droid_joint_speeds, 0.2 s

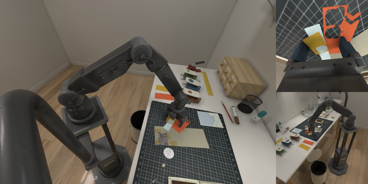R joints 18 56 90 -1 34 -33, 447 -199 775, 0 -1 -100, 26 -97 1, 94. Camera 61 -429 1390, 36 62 -70, 86 -50 0

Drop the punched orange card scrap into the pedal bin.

[0.00, 0.00, 0.00, 0.00, 0.00, 0.00, 0.43]
